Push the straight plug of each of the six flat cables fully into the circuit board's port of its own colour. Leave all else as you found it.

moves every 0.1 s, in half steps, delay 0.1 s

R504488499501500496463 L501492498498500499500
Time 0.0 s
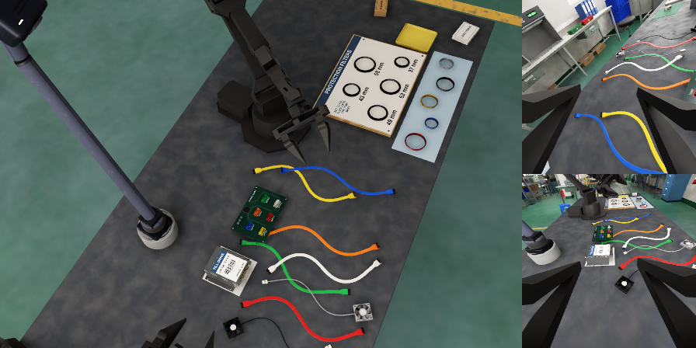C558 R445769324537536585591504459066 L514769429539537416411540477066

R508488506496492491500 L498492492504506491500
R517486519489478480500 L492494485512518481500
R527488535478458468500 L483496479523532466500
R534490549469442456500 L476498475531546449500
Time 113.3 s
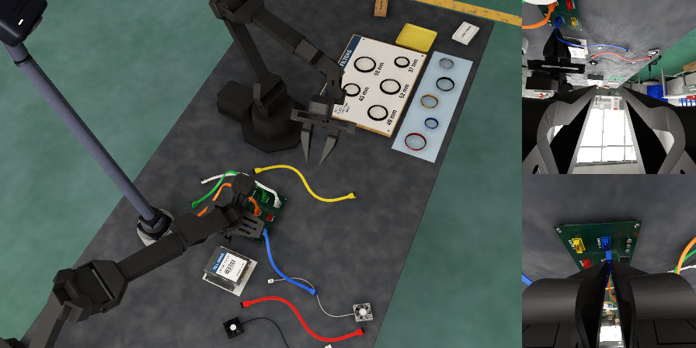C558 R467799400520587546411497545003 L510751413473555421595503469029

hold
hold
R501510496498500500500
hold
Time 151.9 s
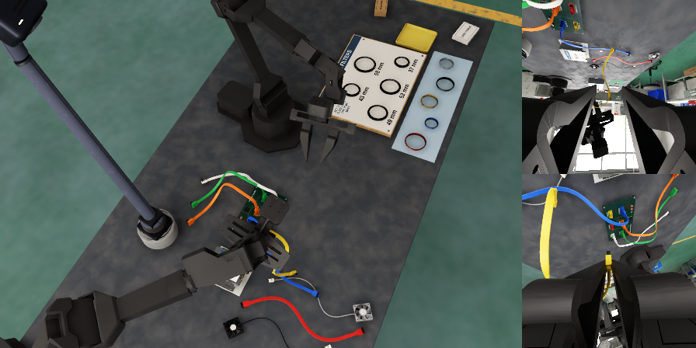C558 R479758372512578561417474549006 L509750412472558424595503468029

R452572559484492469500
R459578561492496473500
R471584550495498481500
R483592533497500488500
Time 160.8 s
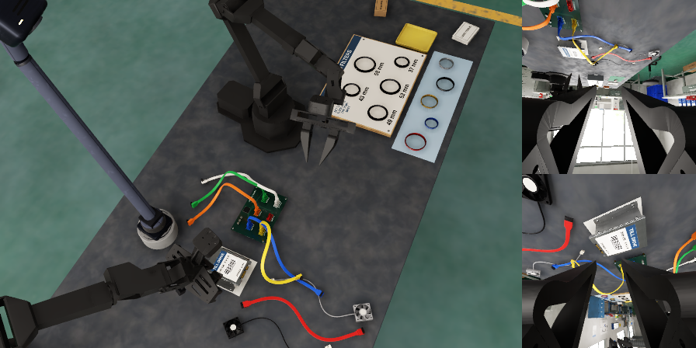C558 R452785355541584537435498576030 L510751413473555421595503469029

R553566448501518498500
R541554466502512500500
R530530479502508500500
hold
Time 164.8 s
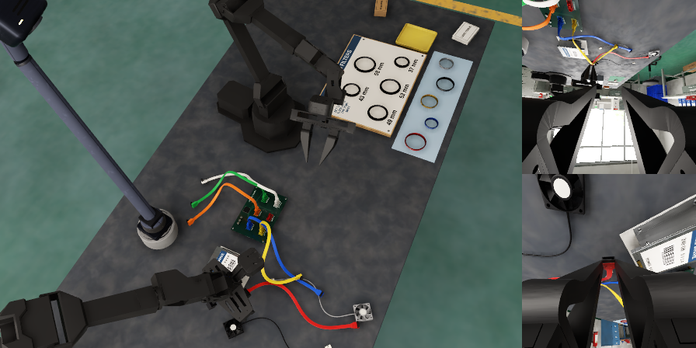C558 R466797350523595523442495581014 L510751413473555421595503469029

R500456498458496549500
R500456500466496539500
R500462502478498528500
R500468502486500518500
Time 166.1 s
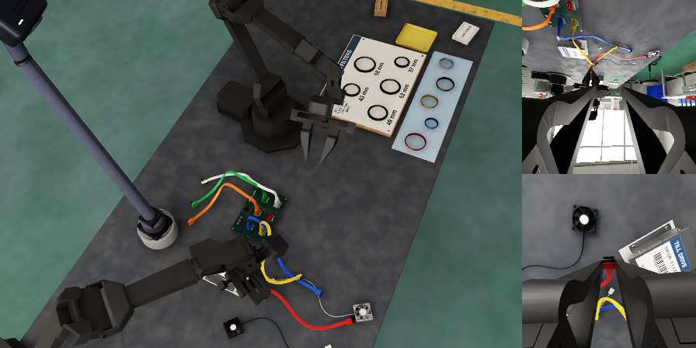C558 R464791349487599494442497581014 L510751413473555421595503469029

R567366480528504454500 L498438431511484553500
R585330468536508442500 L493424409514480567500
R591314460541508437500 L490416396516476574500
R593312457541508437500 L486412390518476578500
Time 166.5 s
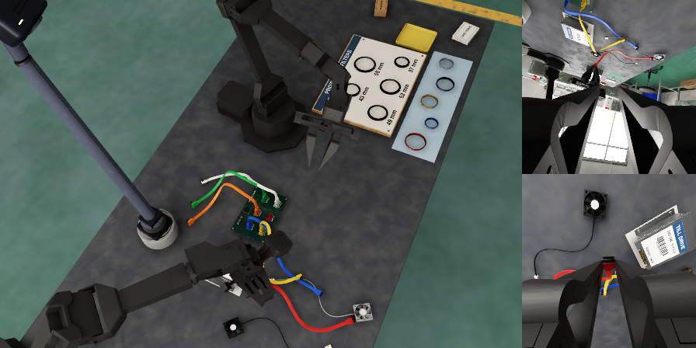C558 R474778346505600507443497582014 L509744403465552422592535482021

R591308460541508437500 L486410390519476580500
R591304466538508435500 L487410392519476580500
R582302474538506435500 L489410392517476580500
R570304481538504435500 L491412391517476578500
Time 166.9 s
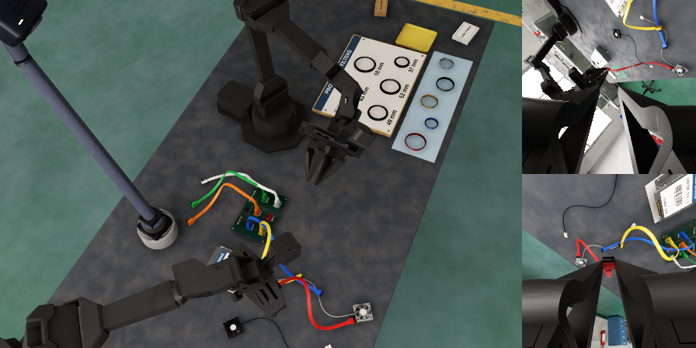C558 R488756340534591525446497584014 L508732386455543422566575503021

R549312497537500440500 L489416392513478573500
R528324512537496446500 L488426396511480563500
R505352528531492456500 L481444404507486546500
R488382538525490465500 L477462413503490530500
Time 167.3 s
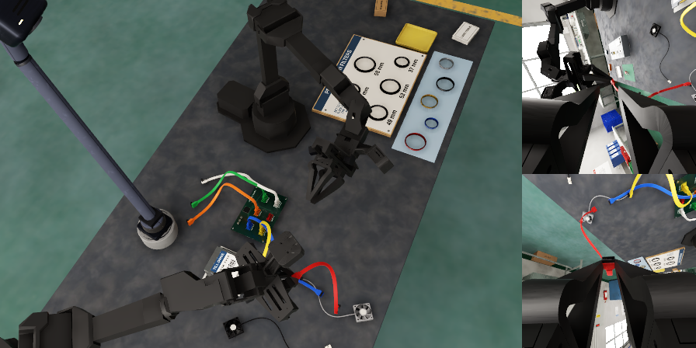C558 R497736339555573541445496583014 L506722369449532420528594520021

R478408536519492475500 L477478427
R473430533514494482500 L478486443496498507500
R475444524 L484488461
L492488473
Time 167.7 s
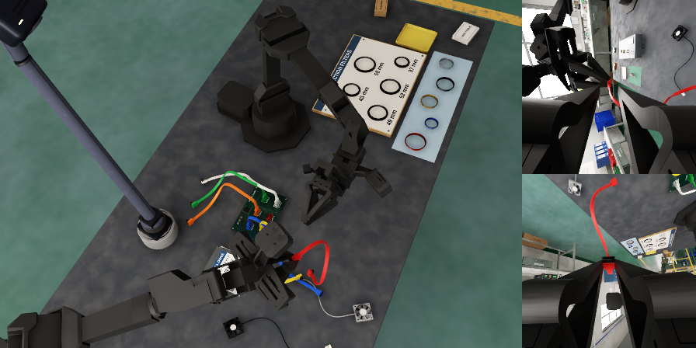C558 R496728345560564549441494581014 L503722358448529419518596523021

R485452506 L496484484
L498482492496498499500
hold
hold
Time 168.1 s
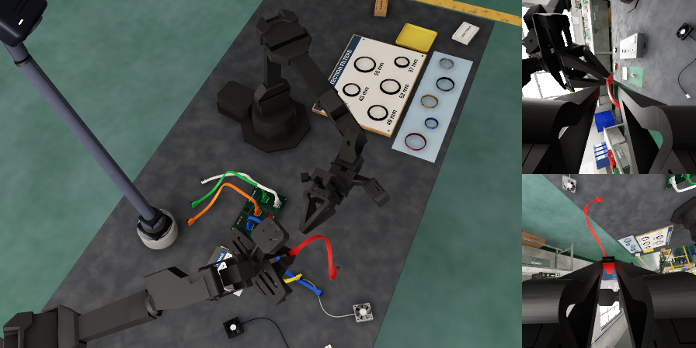C558 R496727346560563550441493580014 L502722356449529419517596523021

hold
hold
hold
hold
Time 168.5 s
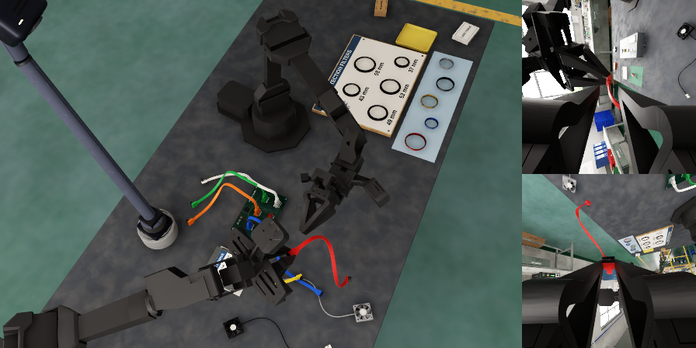C558 R496727346560563550441493580014 L502722355449529419517596523021

hold
hold
hold
hold
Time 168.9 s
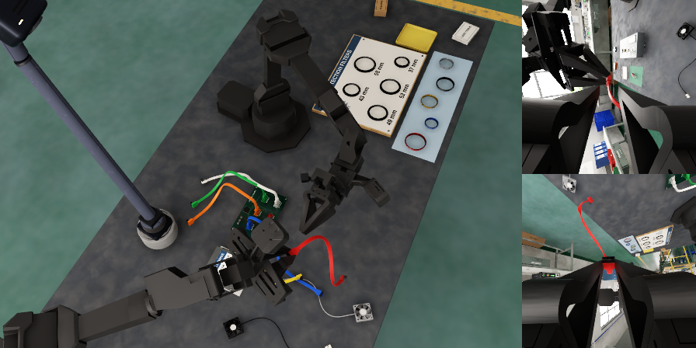C558 R496727346560563550441493580014 L502722355449529419517596523021

hold
hold
hold
hold
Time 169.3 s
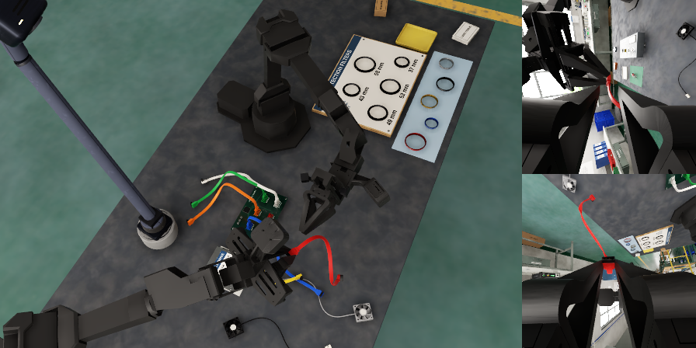C558 R496727346560563550441493580014 L502722355449529419517596523021

hold
hold
hold
hold
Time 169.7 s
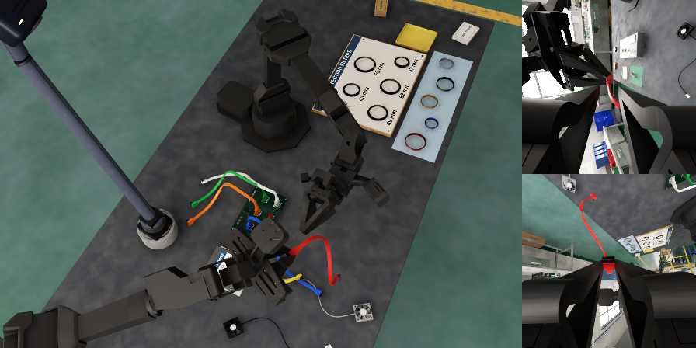C558 R496727346560563550441493580014 L502722355449529419517596523021

hold
hold
hold
hold
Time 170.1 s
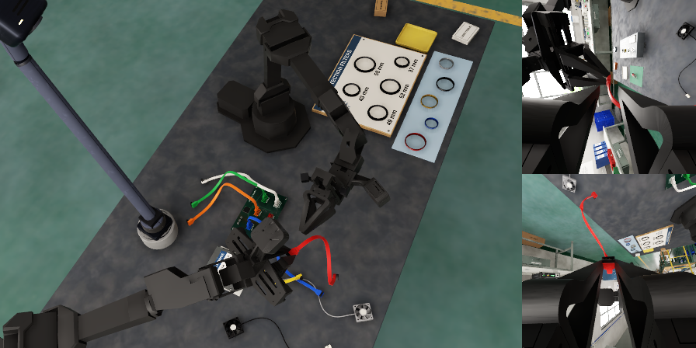C558 R496727346560563550441493580014 L502722355449529419517596523021

hold
L495480489492500500500
L493482477490500502500
L487486464488502503500
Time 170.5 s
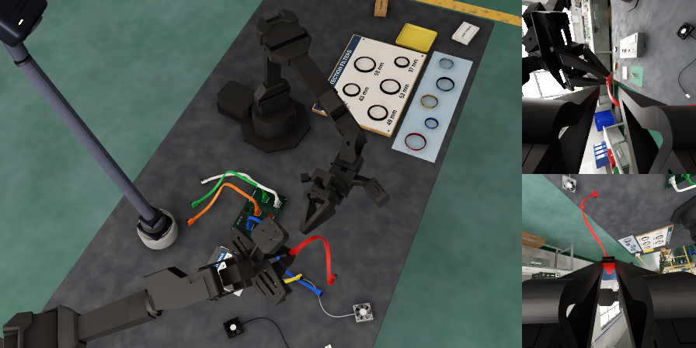C558 R496727346560563550441493580014 L502722355449528419517596523021

L485490456
L484490461490500502500
L486488468492500502500
L489484478
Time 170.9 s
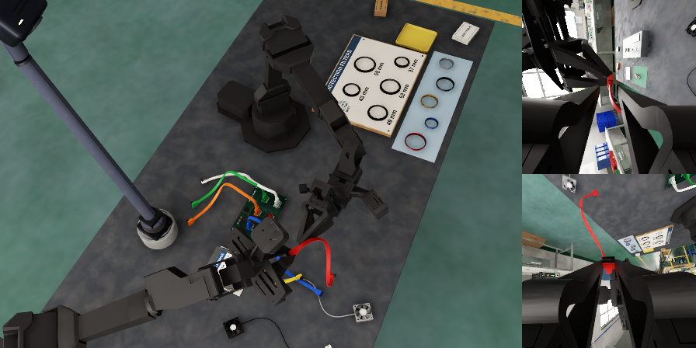C558 R496727346560563550441493580014 L501724349448525418515597520021

L489482486
hold
hold
L491478496
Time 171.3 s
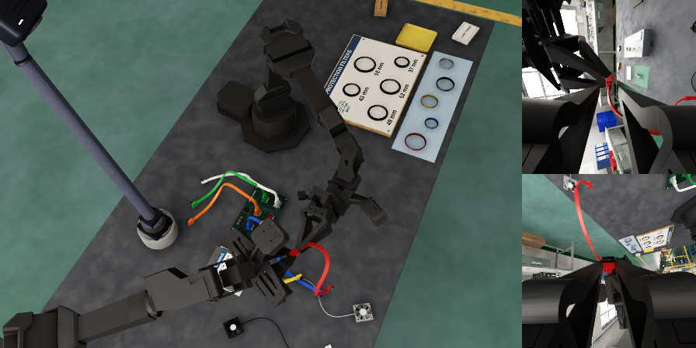C558 R496727345560563549441493580014 L500725347448525418515597520021

hold
hold
hold
hold
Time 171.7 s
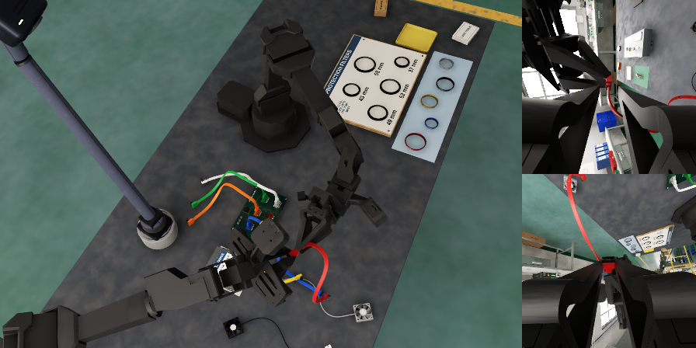C558 R496727345560563549441493580014 L500725347448525418515597520021

hold
hold
hold
hold
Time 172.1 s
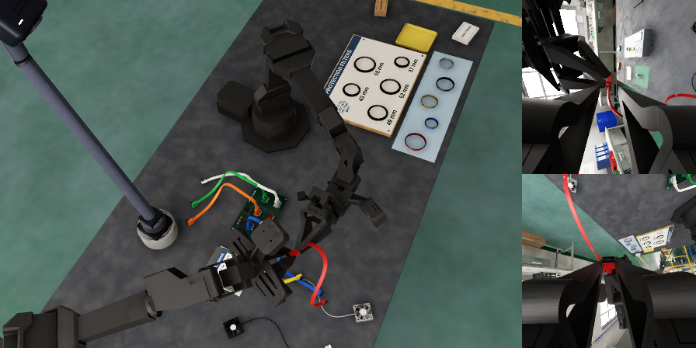C558 R496727345560563549441493580014 L500725347448525418515597520021

hold
hold
hold
hold
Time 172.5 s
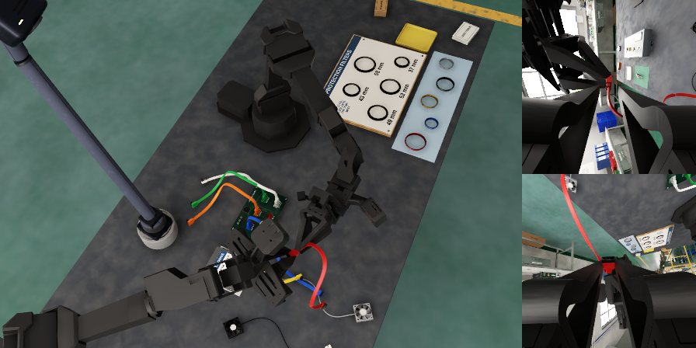C558 R496727345560563549441493580014 L500725347448525418515597520021

hold
hold
hold
hold
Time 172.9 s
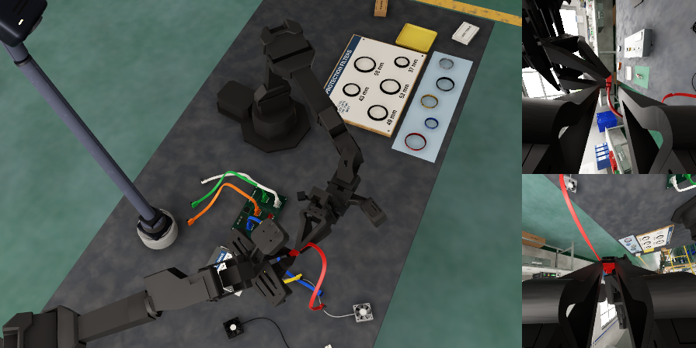C558 R496727345560563549441493580014 L500725347448525418515597520021

hold
hold
hold
hold
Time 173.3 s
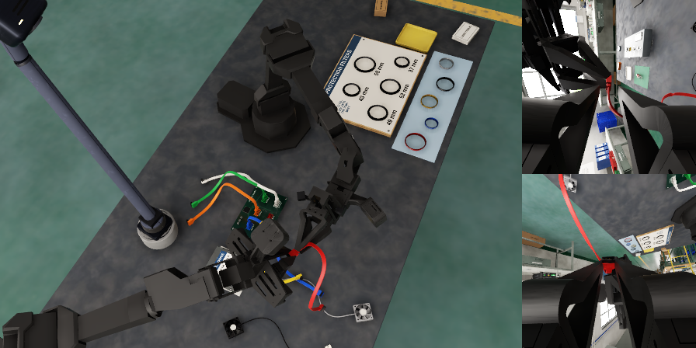C558 R496727345560563549441493580014 L500725347448525418515597520021

L491478496493502497500
L488478495
L486478493491502496500
L484480494491502496495
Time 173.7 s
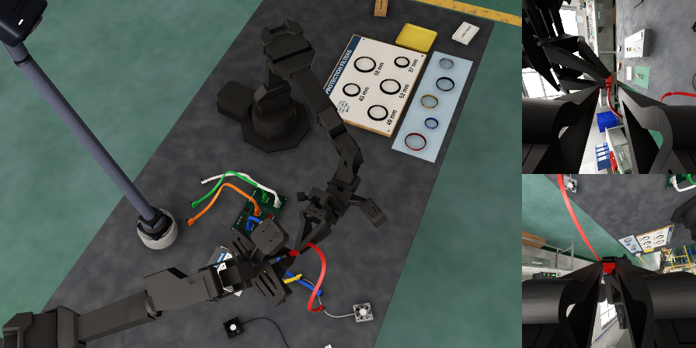C558 R496727345560563549441493580014 L500725346448525418515597520021

hold
L486480495494502499500
hold
L491480498496502499483
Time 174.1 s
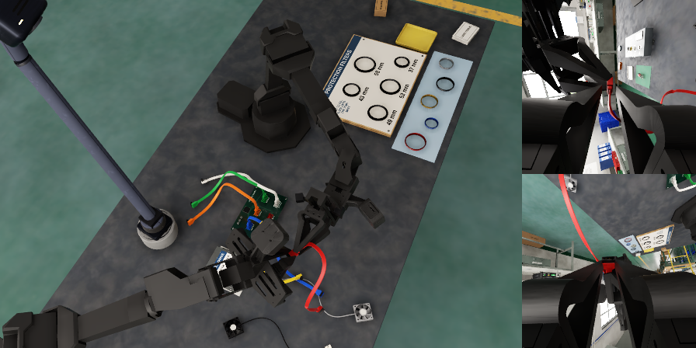C558 R496727345560563549441493580014 L499725346448524418516597518017

hold
L489478498
hold
hold
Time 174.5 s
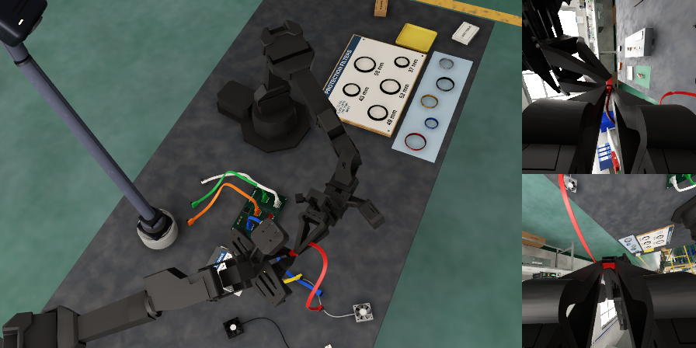C558 R496727345560563549441493580014 L499725346448524418516597519005

hold
hold
hold
hold
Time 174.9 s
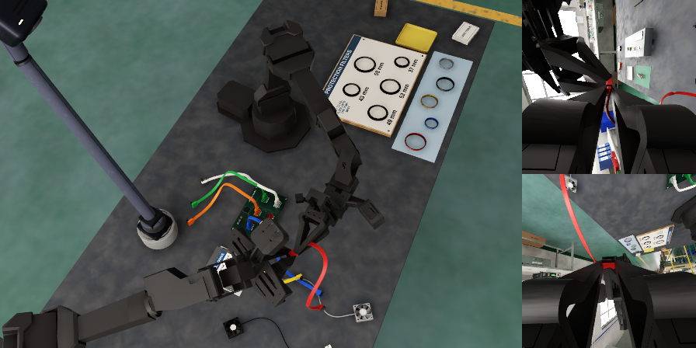C558 R496727345560563549441493580014 L499725346448524418516597519005

hold
hold
R487456505504498491516
hold
hold
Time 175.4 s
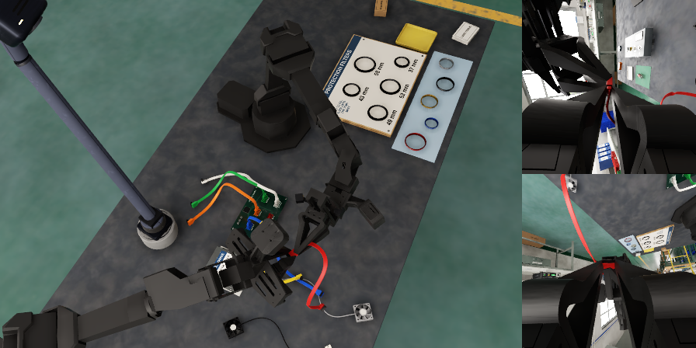C558 R496727345560563550441493580019 L499725346448524418516597519005

hold
hold
R480452494502500491500
R469444481
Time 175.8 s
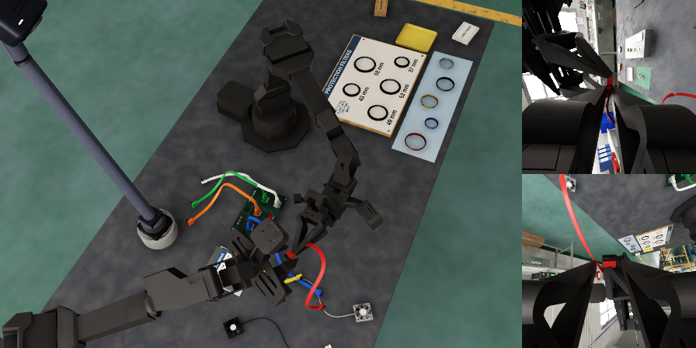C558 R496727345560562550441493580030 L498725346447524418516597518005

R454436470 L502478516493508487500
R442430462 L505478538492518473500
R428452464504500489500 L508482570493532452500
R415486473504498489500 L515486599495544435500
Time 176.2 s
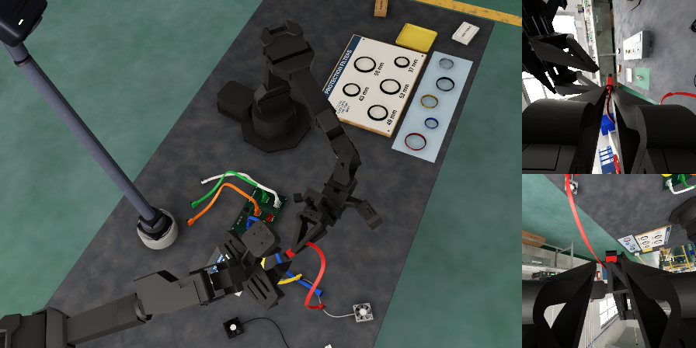C558 R492724342560562550440494580030 L498726347445527421521596518005

R405522479503496487500 L515488622496554423500
R395552484505496486500 L511494631497558418500
R389574483505496486500 L510506635501560418500
R389584481505498486500 L510512637503560419500
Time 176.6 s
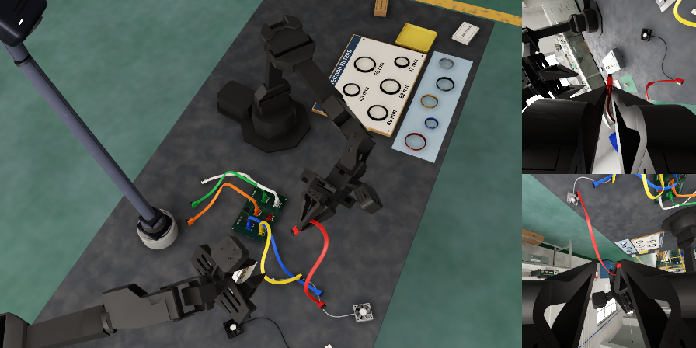C558 R476732339561560552437496578030 L501731365440553440563578505005

R399580483505498488500 L510518637506560421500
R414566483 L512522635506560422500
R435544487504502493500 L513530622505556427500
R456524488 L511538608505552433500
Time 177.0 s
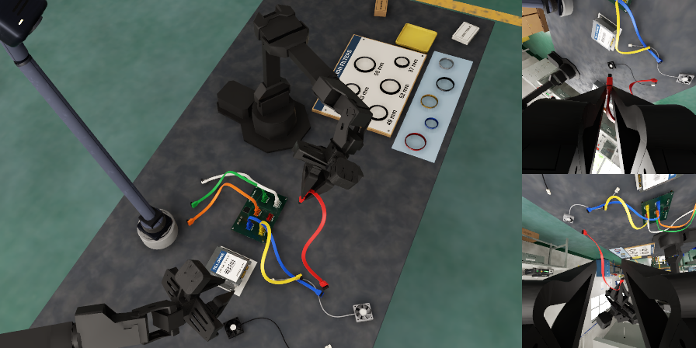C558 R461748336561557554435498576030 L503737386452579462588544481005

R473506492 L504556585504540446500
L497572564500528459500
L479586542497516470500
L461594528495508479500
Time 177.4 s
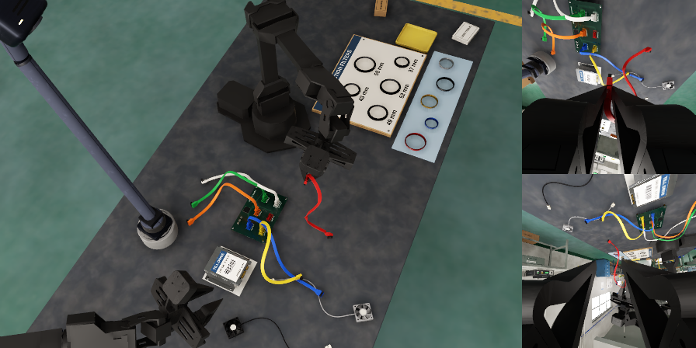C558 R456753335562557554435497576030 L504749399469592475590520462005

L439594521494504483500
L424590518492500485500
L416584518490498486500
L418580517489498486500
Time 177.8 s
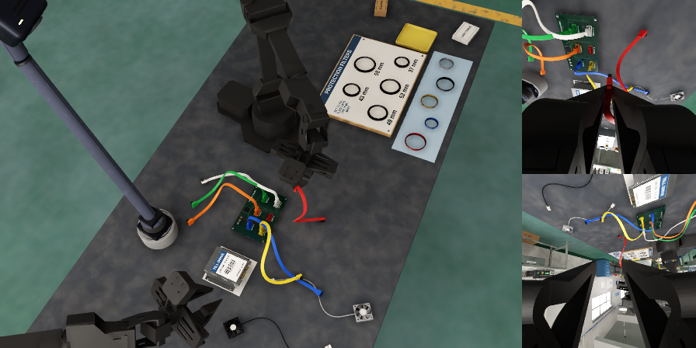C558 R456753335562557554436497576030 L494766402477594475591512460005

L428576515489500488500
L439574510489502490500
L456576506492502492500
L471580501497500495500
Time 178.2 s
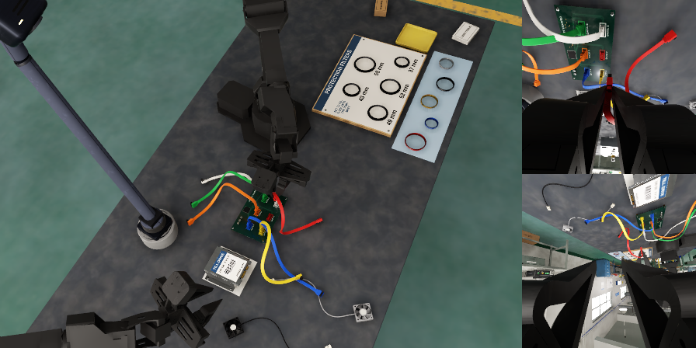C558 R456753335562557554436497576030 L482780405482594471592505460005

L483576498
L491562498
L495542497
L497528497
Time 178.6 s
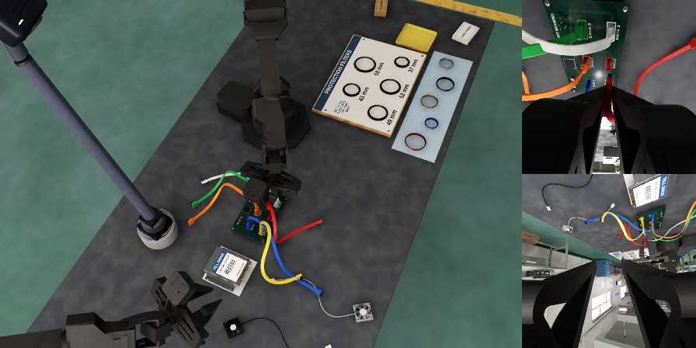C558 R456753335562557554436497576030 L480791405484594471592503460005

hold
hold
hold
L498500499
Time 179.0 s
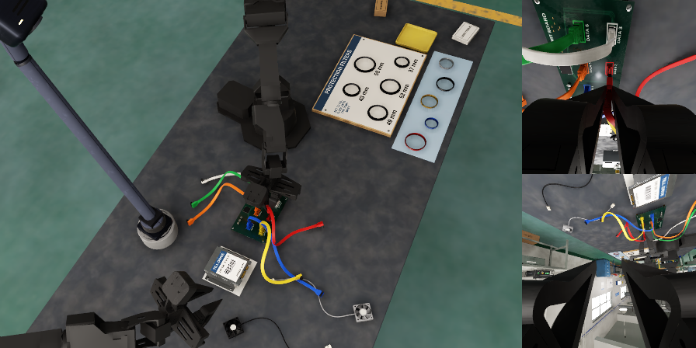C558 R456753335562557554436497576030 L480795405484594471592503461005

hold
hold
hold
hold
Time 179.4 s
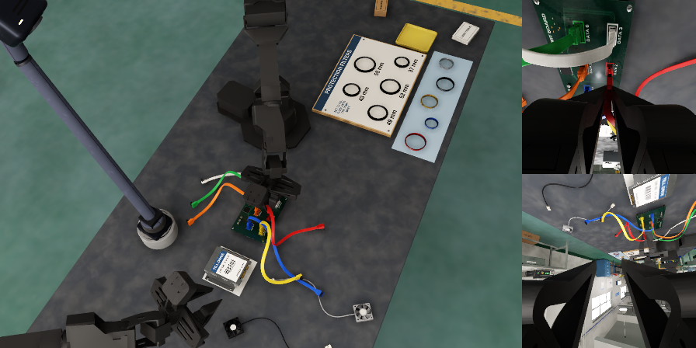C558 R456753335562557554436497576030 L480795405484594471592503461005

hold
hold
hold
hold
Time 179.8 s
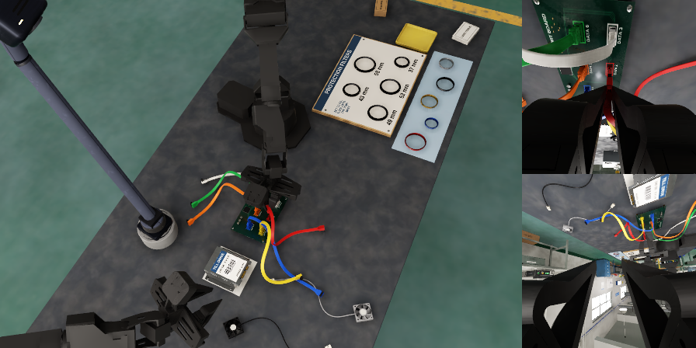C558 R456753335562557554436497576030 L480795405484594471592503461005

hold
hold
hold
hold
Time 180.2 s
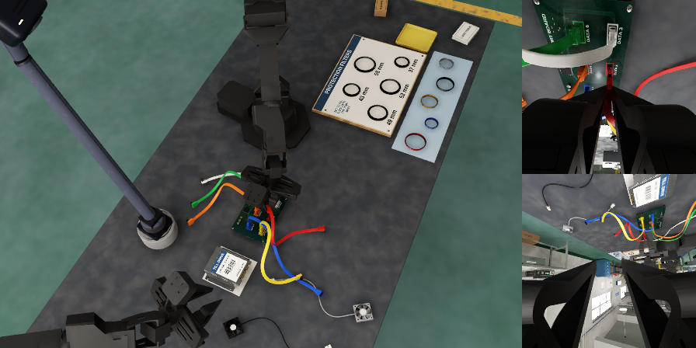C558 R456753335562557554436497576030 L480795405484594471592504461005

L498508499
L498518499
L498524499496500501500
L497520497
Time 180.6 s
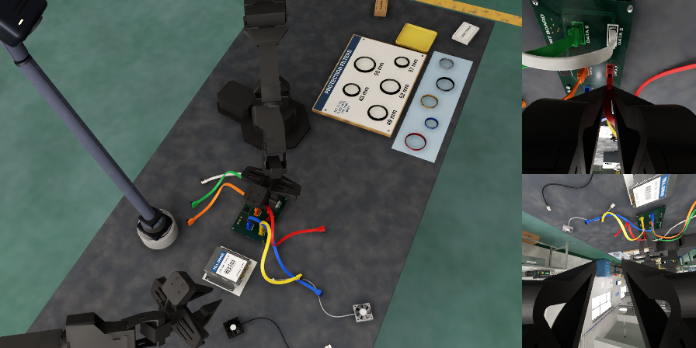C558 R456753335562557554436497576030 L480797405484594471592503461005

L497512497
L498504499498500500500
L498500499
hold
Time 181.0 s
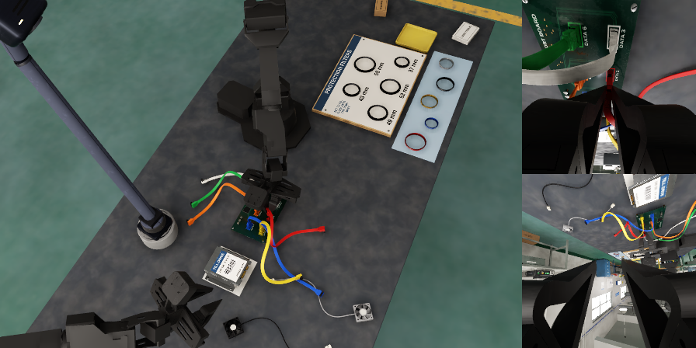C558 R456753335562557554436497576030 L479799405484594471592503461005

hold
L499494496494500501500
L501492496491500504500
L501496496493498504500
L500502500497498503500
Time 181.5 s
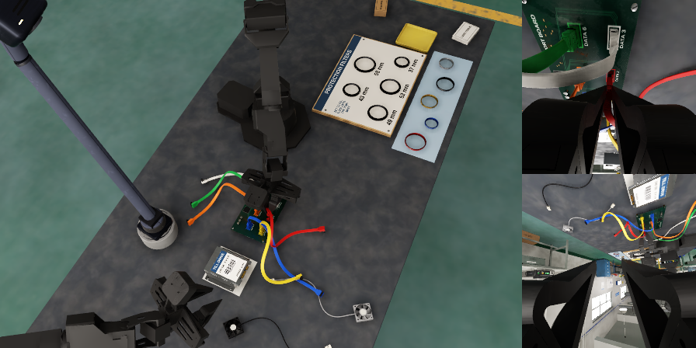C558 R456753335562557554436497576030 L479799405483593469592504460005

L500506502500498502500
L499510506502500501500
L498516511506500501500
L500522516
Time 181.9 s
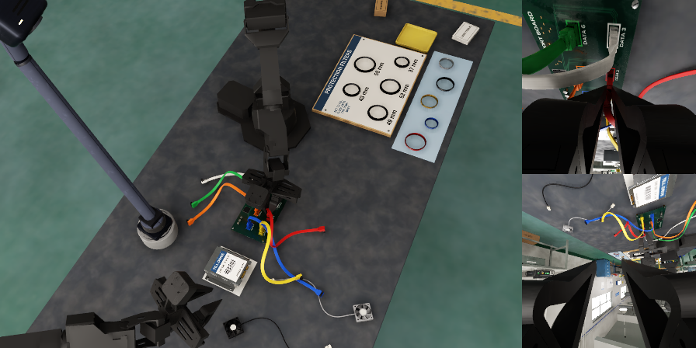C558 R456753335562557554436497576030 L479799405482593468592504460005

L499528521510500500500
L498532527512502499500
L499534529
L499536531515502501500
